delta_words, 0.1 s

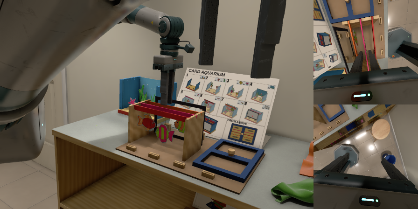R 113 39 405, 0 100 -1, 34 -1 -94, 128. L 47 239 935, 0 100 0, -56 0 -83, 22. Base. Camera 423, 1 26 96, 100 -5 0

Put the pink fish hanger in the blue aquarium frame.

R right 0 L right 1 down 7 away 1 B500500500
